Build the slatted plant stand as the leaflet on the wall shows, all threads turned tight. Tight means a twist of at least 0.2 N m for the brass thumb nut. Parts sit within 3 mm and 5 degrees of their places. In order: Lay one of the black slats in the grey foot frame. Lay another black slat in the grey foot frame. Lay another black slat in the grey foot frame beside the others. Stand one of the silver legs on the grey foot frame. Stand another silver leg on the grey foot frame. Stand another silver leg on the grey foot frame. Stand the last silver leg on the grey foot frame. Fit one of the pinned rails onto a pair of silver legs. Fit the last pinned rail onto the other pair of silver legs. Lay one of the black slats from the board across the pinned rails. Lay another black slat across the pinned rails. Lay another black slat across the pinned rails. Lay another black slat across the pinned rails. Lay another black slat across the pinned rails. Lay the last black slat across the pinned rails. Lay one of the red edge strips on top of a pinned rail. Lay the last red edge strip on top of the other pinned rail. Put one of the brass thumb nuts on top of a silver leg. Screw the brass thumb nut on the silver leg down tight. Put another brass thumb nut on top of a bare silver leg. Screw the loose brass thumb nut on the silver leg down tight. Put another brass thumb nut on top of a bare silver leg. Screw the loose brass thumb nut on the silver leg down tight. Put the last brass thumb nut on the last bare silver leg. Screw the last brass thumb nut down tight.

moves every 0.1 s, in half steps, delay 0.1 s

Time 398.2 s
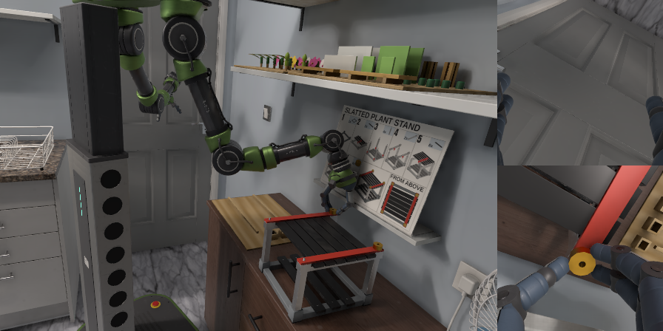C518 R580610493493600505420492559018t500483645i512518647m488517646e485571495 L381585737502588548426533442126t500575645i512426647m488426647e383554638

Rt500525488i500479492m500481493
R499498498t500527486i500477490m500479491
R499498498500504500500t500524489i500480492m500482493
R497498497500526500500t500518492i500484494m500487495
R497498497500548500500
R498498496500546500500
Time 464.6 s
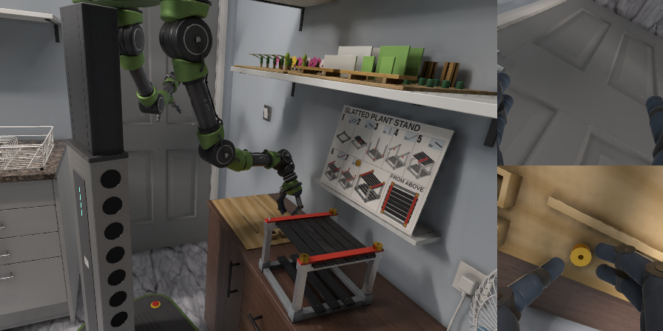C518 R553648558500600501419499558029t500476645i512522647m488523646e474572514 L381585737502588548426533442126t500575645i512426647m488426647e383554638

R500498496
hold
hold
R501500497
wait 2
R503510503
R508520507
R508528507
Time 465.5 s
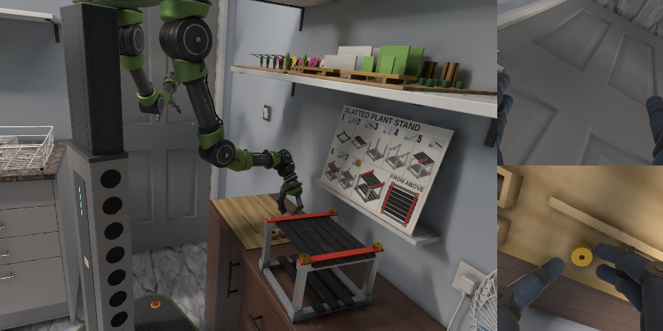C518 R554649558500600501419499558029t500476645i512522647m488523646e474572514 L381585737502588548426533442126t500575645i512426647m488426647e383554638

R505528506
R501528502
R500524500499498498500
R501516497
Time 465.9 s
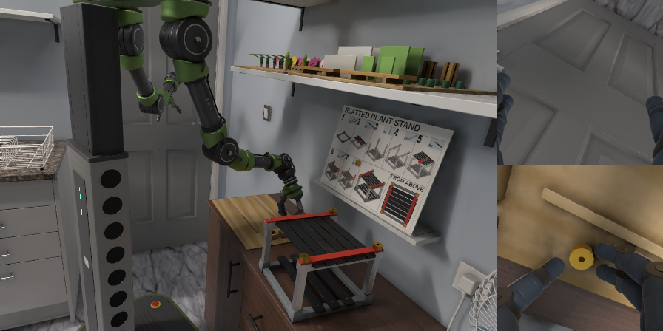C518 R555654560499600501419499558029t500476645i512522647m488523646e477571517 L381585737502588548426533442126t500575645i512426647m488426647e383554638

hold
hold
R498500496
Rt500504500i500495499m500496500
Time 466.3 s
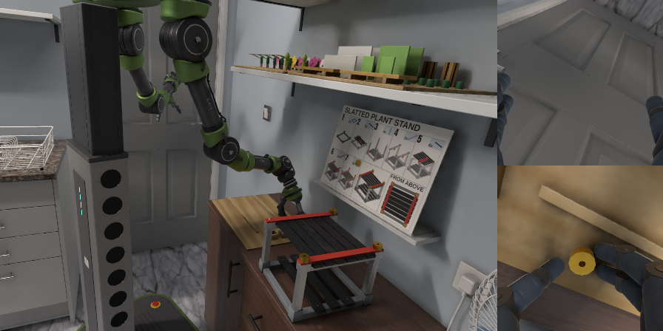C518 R555656560500600500418500557029t500476645i512522647m488523646e478570517 L381585737502588548426533442126t500575645i512426647m488426647e383554638

Ri500494499
Rt500504500m500496500
Rt500504500i500496500m500496500
Rt500502500i500499500m500499500
Rt500509497i500493498m500493498
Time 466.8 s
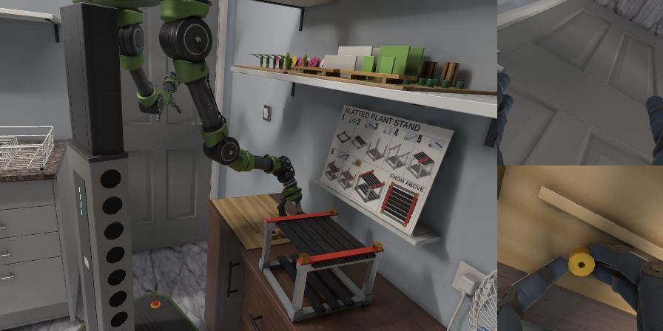C518 R555656560500600500418500557021t500480645i512517646m488519646e478571517 L381585737502588548426533442126t500575645i512426647m488426647e383554638

Rt500516493i500488495m500489496
Ri500487495m500488496
Ri500487495m500488496
Ri500486495
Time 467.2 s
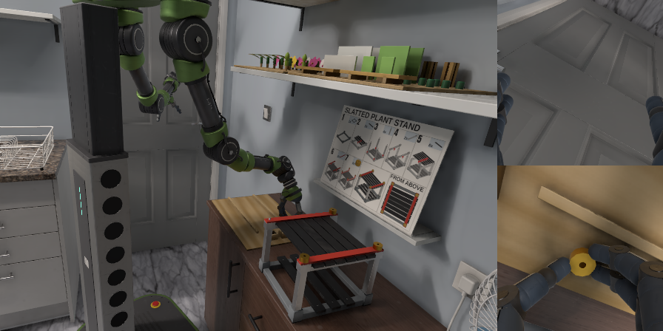C518 R555656560500600500418500557016t500484644i512516646m488517646e478571517 L381585737502588548426533442126t500575645i512426647m488426647e383554638

hold
Rt500514495m500488496
hold
hold
R499484498
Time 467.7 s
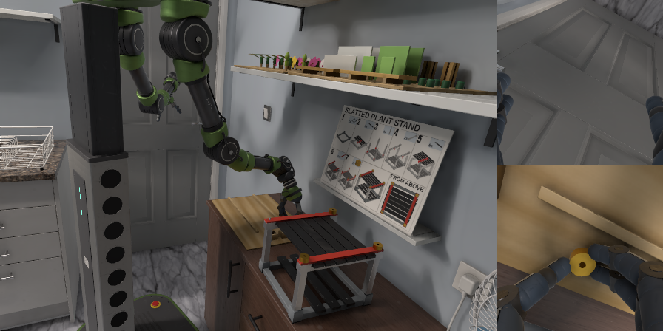C518 R555656560500600500418500557016t500483644i512516646m488517646e478571517 L381585737502588548426533442126t500575645i512426647m488426647e383554638

R500468496
R496458482
R493454461
R486446431500498500500t500515494i500486494m500487495
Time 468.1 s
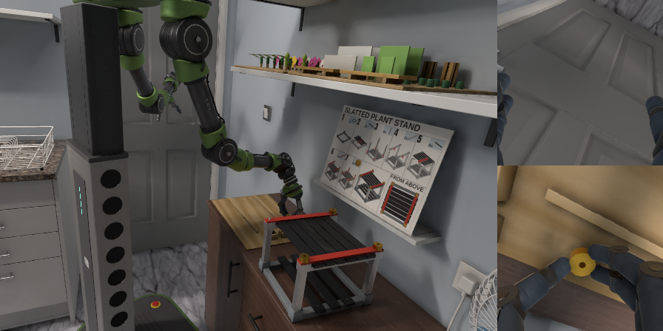C518 R554651558500600500418500557016t500483644i512516646m488516646e476571516 L381585737502588548426533442126t500575645i512426647m488426647e383554638

R483436409500496500500
R479430395
R476428390500494500500
R474428389500494500500
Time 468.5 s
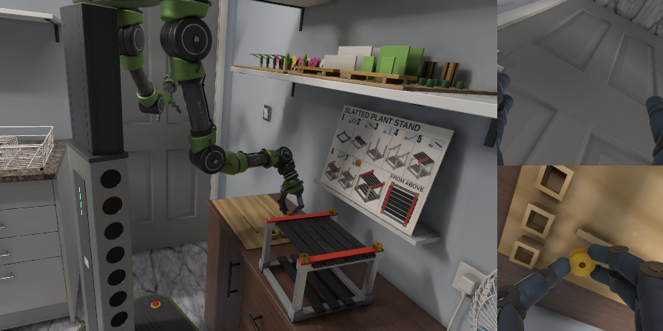C518 R551640544500600500417500556016t500483644i512516646m488516646e467576506 L381585737502588548426533442126t500575645i512426647m488426647e383554638

R469428389500492500500
R465428390498492501500
R462428392498490501500
R461428395500490500500
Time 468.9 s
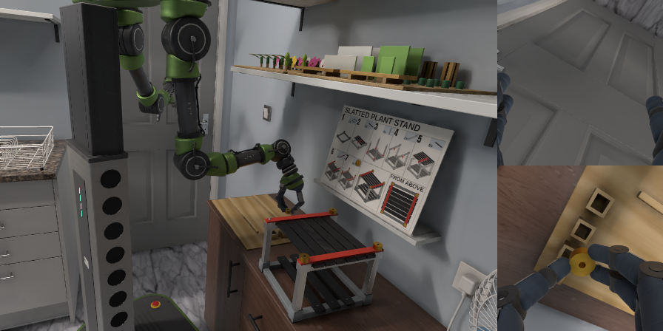C518 R546628525500600500414500552016t500483644i512516646m488516646e455578496 L381585737502588548426533442126t500575645i512426647m488426647e383554638

R458430394500490500500
R455434391500492500500
R452440390498494501500
R451444388498496501500
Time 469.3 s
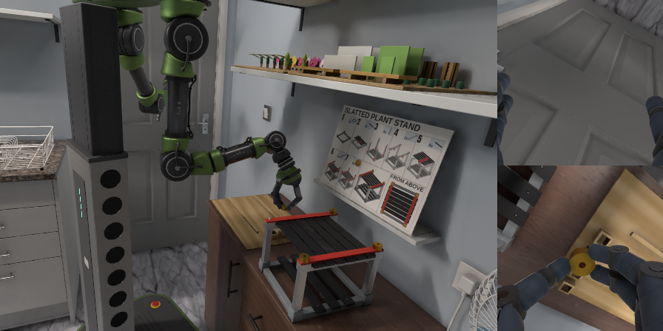C518 R539616507500600501412500547016t500483644i512516646m488516646e443578491 L381585737502588548426533442126t500575645i512426647m488426647e383554638

R450448386498496501500
R450450386
R452454390
R458462403500498500500
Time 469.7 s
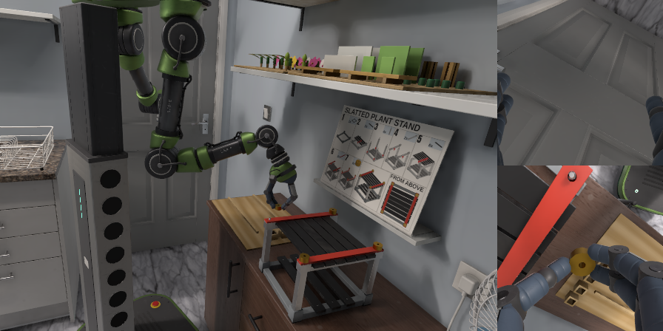C518 R529606486500600501411500545016t500483644i512516646m488516646e431577493 L381585737502588548426533442126t500575645i512426647m488426647e383554638

R464474422
R479488450
R489500476
hold
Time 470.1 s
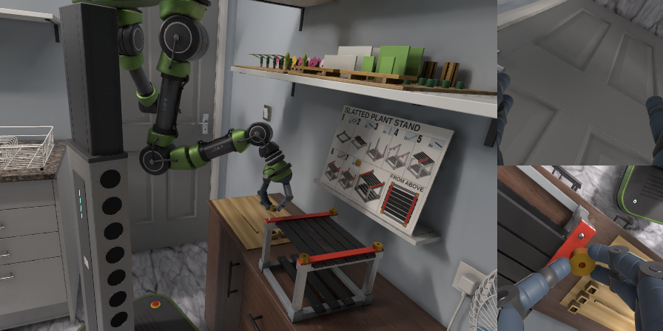C518 R525603476500600501410500544016t500483644i512516646m488516646e429576497 L381585737502588548426533442126t500575645i512426647m488426647e383554638

R498504496498500501500
hold
Rt500516494i500485494
hold
hold
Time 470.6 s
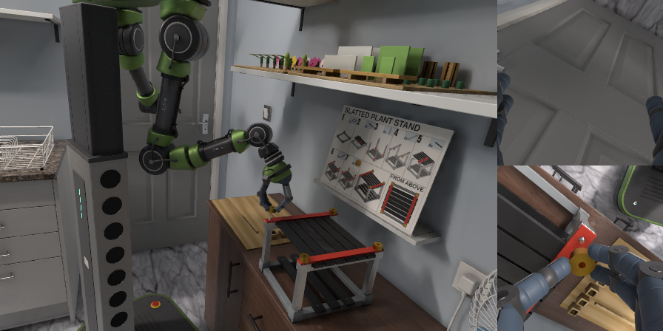C518 R524604476500600500410500544016t500483644i512516646m488516646e428576497 L381585737502588548426533442126t500575645i512426647m488426647e383554638

R496508491503500501500
R493518484
R491522480503500503500
R493522484
R495520489
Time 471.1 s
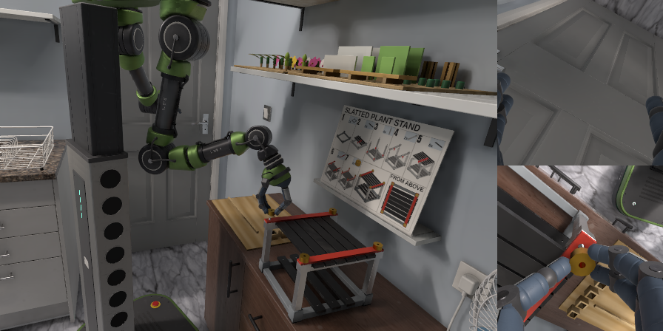C518 R523606474499600501410499544016t500483644i512516646m488516646e428576498 L381585737502588548426533442126t500575645i512426647m488426647e383554638

R497518493
R498512496t500515494
hold
hold
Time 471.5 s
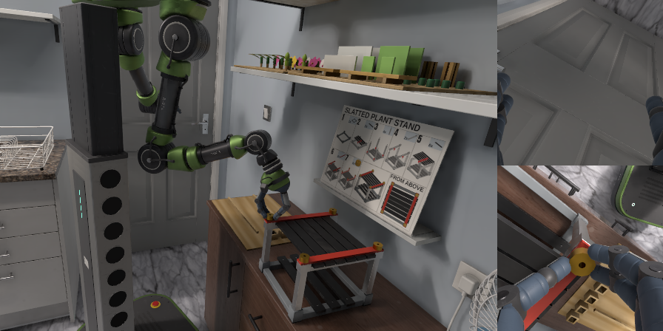C518 R523609473499600502410498544016t500483644i512516646m488516646e427576498 L381585737502588548426533442126t500575645i512426647m488426647e383554638

hold
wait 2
R498502496501548502500
R498502496501596502500
R500502496500632500500
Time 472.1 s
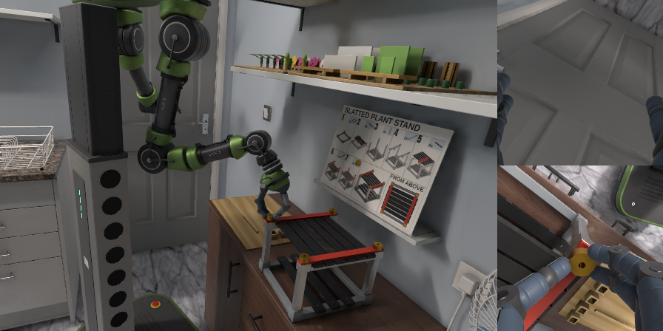C518 R523609473498600502417497556016t500483644i512515646m488516646e428576497 L381585737502588548426533442126t500575645i512426647m488426647e383554638

R499500494499642498500
R500500496497646499500
R498502496498638501500t500512496i500489496m500490497
R501500497498598501500t500504499i500496499m500497499
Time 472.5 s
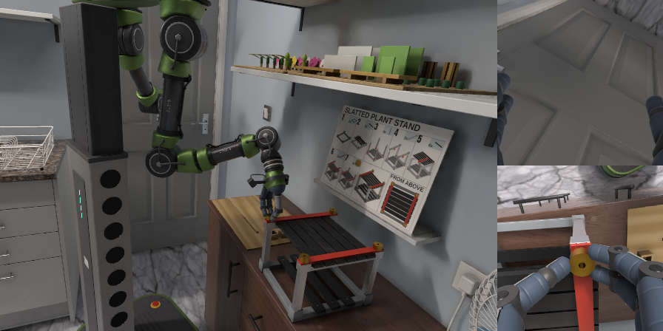C518 R522609473501600503475497597016t500483644i512516646m488516646e435577494 L381585737502588548426533442126t500575645i512426647m488426647e383554638

R500500496501552502500t500499500i500501500m500501500
R501500497501518502500t500498500i500502500m500502500
Rt500497500i500503500m500503500
Rt500496500i500504500m500504500
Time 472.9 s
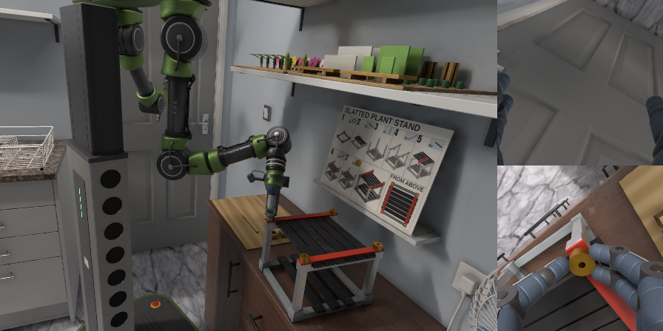C518 R522609473501600502518498598020t500481645i512517646m488518646e443578494 L381585737502588548426533442126t500575645i512426647m488426647e383554638

hold
Ri500503500
Rt500498500i500503500m500502500
R498500496m500502500
Rt500498500
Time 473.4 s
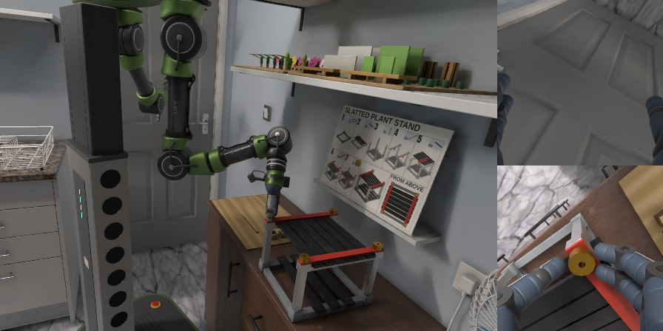C518 R523609473501600502518498598028t500477645i512522646m488522646e443578494 L381585737502588548426533442126t500575645i512426647m488426647e383554638

R498502496502500499500
R498502496504492500500i500501500
R501502497509452500500
R501502497512406501500
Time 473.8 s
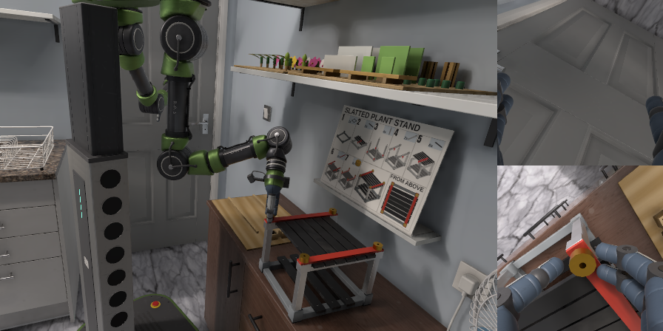C518 R522609472501600504515496599031t500475645i512523646m488523646e443578494 L381585737502588548426533442126t500575645i512426647m488426647e383554638

R501500497509374500500
R501500497504360500500t500503500i500497500m500497500
R502498499502358499500i500496500m500496500
R504500498499364498500t500504500
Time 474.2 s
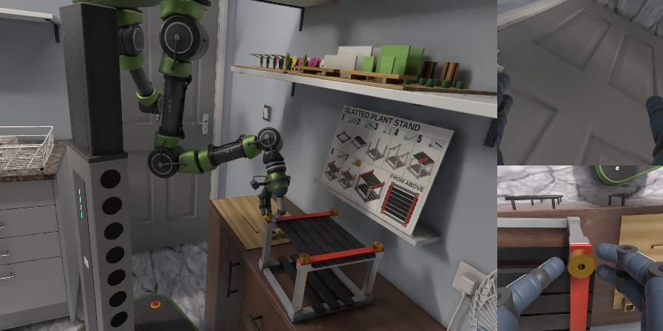C518 R523610473495600508446491584029t500476645i512523646m488522646e435577495 L381585737502588548426533442126t500575645i512426647m488426647e383554638

R503500497498404496500t500504500i500496500m500496500
R502500495498456496500i500496500m500497500
R498500496500528500500i500498500m500498500
R496500495502588499500t500509497i500493498m500492498
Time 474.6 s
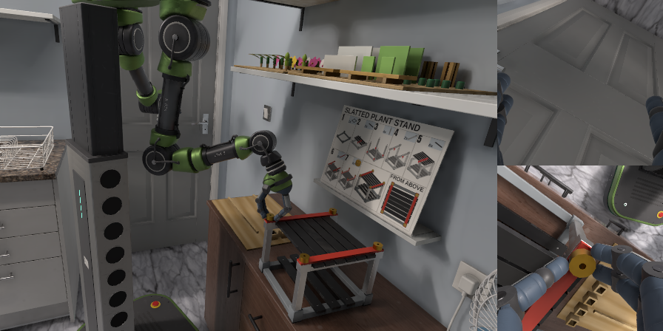C518 R523610473493600504412492547021t500481645i512518646m488518646e431577497 L381585737502588548426533442126t500575645i512426647m488426647e383554638

R498500495500626500500t500516494i500488496m500488496
R498500495500640500500m500488496
R498500495498644501500
R498498496498638501500t500509497i500492498m500492498
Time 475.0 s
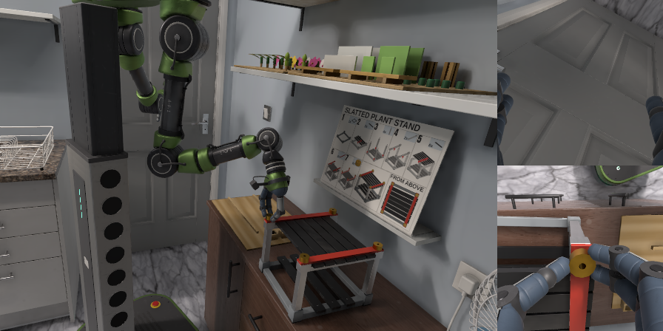C518 R522610473497600508464491593016t500483644i512516646m488517646e435577495 L381585737502588548426533442126t500575645i512426647m488426647e383554638

R498498496498598501500t500503499i500497499m500497499
R501498497500552500500t500499500i500501500m500501500
R499500498500518500500t500498500i500502500m500502500
R501500497500498500500t500497500i500503500m500503500
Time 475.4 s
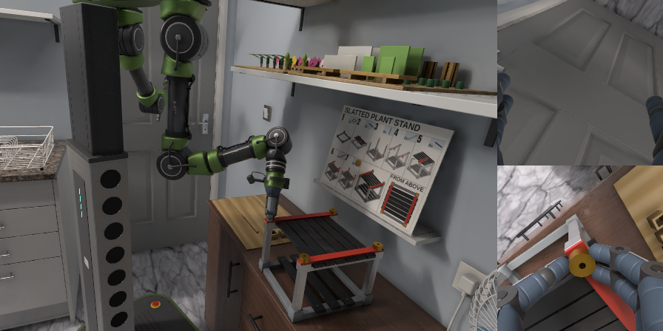C518 R522610473502600508517492598019t500481645i512517646m488518646e442578494 L381585737502588548426533442126t500575645i512426647m488426647e383554638

R501500497500454500500t500496500i500504500m500504500
R501500497500406500500
R501500497500372500500i500503500m500503500
R502500499500360500500t500503501i500496500m500496500
